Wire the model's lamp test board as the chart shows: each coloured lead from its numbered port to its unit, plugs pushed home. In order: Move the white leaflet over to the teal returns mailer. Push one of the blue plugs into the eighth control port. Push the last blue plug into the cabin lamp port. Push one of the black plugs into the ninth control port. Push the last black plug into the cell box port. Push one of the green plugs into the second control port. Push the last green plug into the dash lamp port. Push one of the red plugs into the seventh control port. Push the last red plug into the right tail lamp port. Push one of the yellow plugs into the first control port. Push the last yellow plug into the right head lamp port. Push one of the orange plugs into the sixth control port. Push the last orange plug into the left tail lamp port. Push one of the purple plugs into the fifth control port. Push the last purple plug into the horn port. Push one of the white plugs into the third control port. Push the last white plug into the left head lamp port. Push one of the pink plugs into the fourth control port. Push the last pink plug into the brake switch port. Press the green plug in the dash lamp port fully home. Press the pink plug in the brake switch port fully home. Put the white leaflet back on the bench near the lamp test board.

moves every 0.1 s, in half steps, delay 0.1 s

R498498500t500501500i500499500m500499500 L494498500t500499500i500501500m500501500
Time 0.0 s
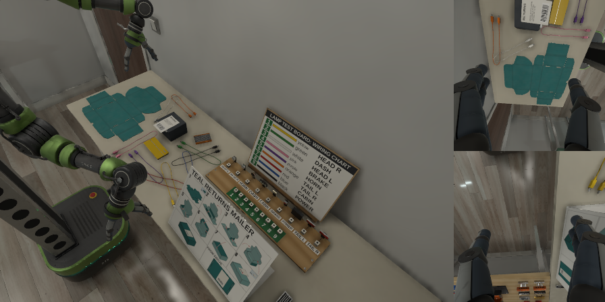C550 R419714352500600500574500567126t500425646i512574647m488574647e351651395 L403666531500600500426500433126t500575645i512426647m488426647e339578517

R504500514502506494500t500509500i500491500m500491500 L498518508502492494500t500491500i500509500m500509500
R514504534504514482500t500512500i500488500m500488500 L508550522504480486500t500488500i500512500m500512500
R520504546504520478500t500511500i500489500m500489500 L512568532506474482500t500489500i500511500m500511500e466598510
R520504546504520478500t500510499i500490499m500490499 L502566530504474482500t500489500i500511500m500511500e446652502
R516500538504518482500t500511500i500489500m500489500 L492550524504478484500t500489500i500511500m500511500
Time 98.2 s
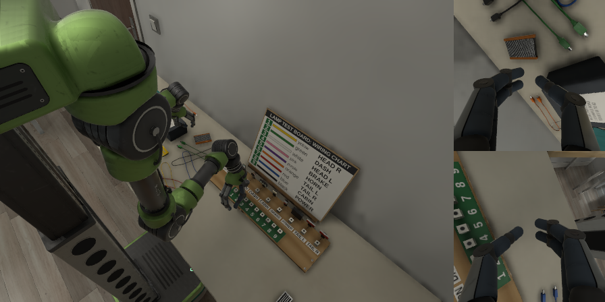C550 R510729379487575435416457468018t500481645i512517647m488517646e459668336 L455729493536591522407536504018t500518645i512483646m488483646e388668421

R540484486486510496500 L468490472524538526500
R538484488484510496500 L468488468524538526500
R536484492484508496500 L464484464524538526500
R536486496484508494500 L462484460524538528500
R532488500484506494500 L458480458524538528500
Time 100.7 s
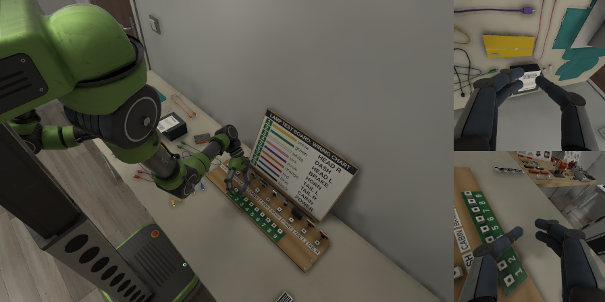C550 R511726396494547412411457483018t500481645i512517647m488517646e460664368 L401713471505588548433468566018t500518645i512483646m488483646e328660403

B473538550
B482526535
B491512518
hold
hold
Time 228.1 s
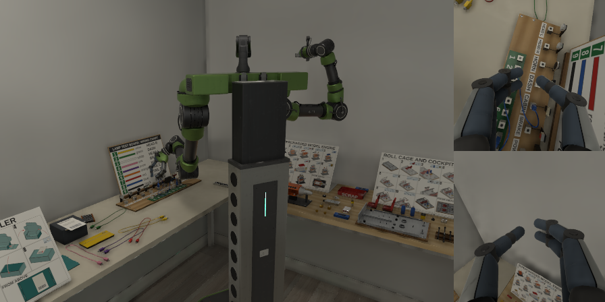C515 R611494760507513599600492494015t500484645i512516647m488515647e647567712 L389667732471581449410495543021t500520645i512481646m488481646e447638672

L441516417457528489500
L441514417457528489500
L441512417457526489500
L443506422457526489500
L447502431457526489500
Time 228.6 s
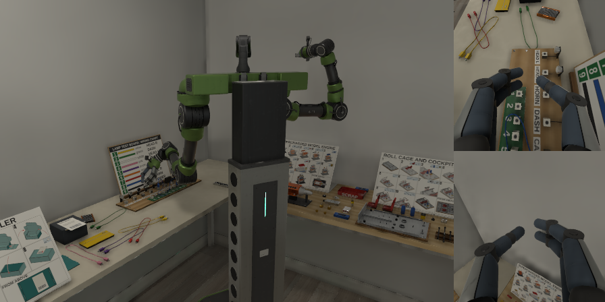C515 R611494760507513599600492494015t500484645i512516647m488515647e646567712 L378669716465566433420517558021t500520645i512481646m488481646e445642664

L453496441458526487500
L460492453460524488500
L472492470469516490500
hold
hold
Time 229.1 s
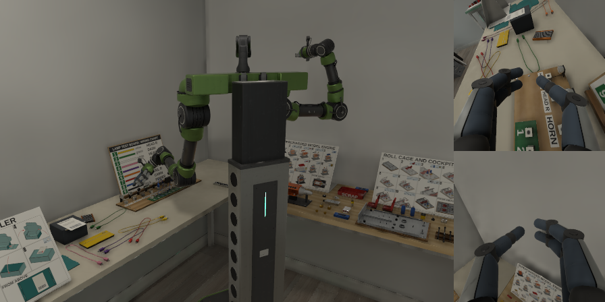C515 R611494760507513599600492494015t500484645i512516647m488515647e646567713 L369669705458549423432539562021t500520645i512481646m488481646e444643660

hold
hold
B499500501
B493499510
B483498527
B471495546
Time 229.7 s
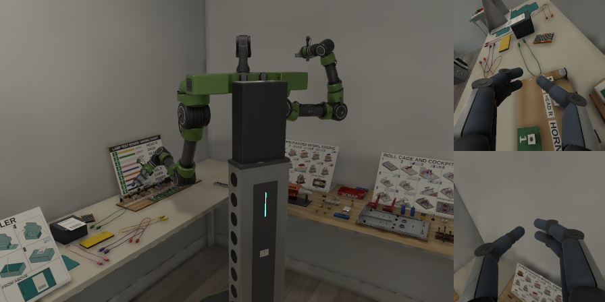C515 R610494760506513599600492495015t500484645i512516647m488515647e646567713 L368668702459547422433542561021t500520645i512481646m488481646e444643659

B463494558
B459493563
B461494560
B468494551
B479496535
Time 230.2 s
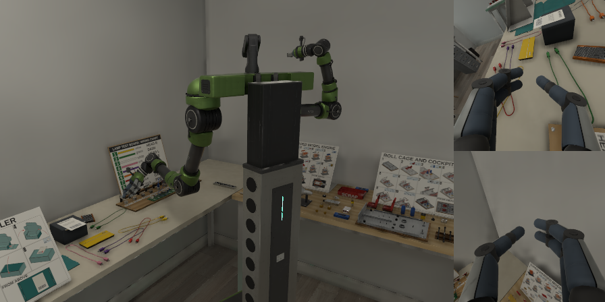C515 R596493759487513598599492514015t500484645i512516647m488515647e640567721 L369668657474547416422542547021t500520645i512481646m488481646e451643629

hold
hold
hold
hold
hold
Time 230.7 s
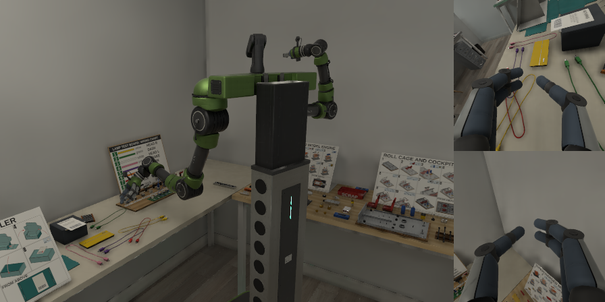C515 R590494761481514597598492520015t500484645i512516647m488515647e637567725 L370669644479547414420542542021t500520645i512481646m488481646e454643621

hold
hold
L500500498
hold
hold
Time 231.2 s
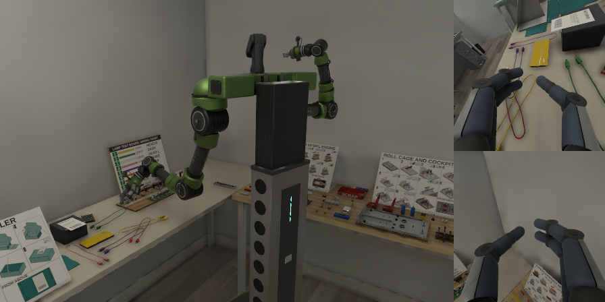C515 R590494760481513597598492520015t500484645i512516647m488515647e637567724 L371668644479547414420542542021t500520645i512481646m488481646e454643621

hold
hold
hold
L495502497500502500500
L463516493500514498500t500498500i500501500m500501500
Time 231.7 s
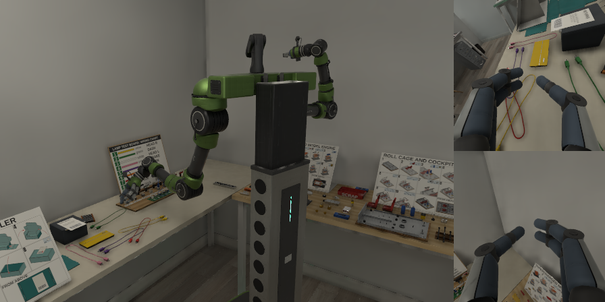C515 R590494760481513597598492520015t500484645i512516647m488515647e637567724 L371668644479547414420542542021t500520645i512481646m488481646e454643621

L427530488501526496500t500494498i500504499m500504499
L397544482501538496500t500498500i500501500m500501500
L385548481500542498500t500495498i500504499m500504499
L380552478502546500500t500502501i500499501m500499501
L384552477501544502500
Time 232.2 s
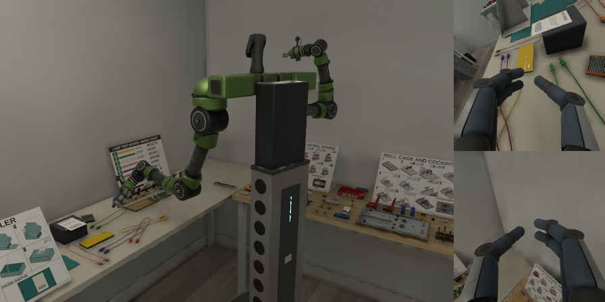C515 R590494760481513597598492520015t500484645i512516647m488515647e637567724 L357674642467547418428544554015t500516645i512484646m488484646e452643619

L413560468501534502500
L448564462
L477552467
L491532477
hold
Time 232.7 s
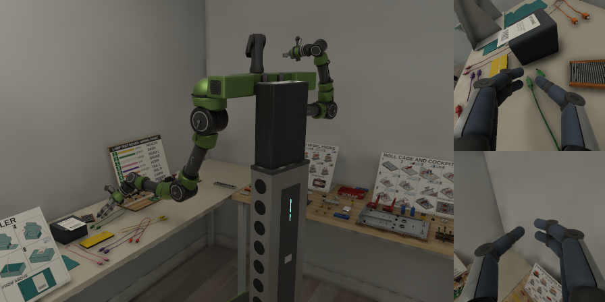C515 R590494760481513597598492520015t500484645i512516647m488515647e637567724 L341685637451547426440543567018t500518645i512483647m488483647e449643616

hold
hold
L500500498
L501502496
L499516487
L497532479502498500500
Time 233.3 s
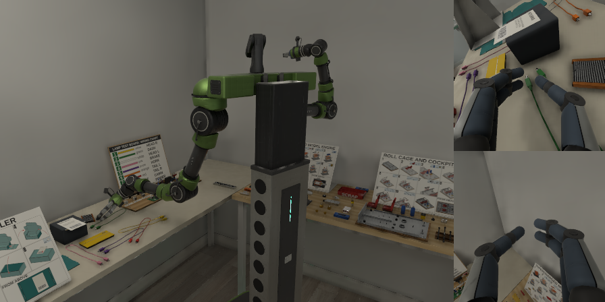C515 R590494760481513597598492520015t500484645i512516647m488515647e637567724 L341687636450547427440543568018t500518645i512483647m488483647e449643615

L495538470
L494534467
L496526476
L498520485500500500500
L500518492
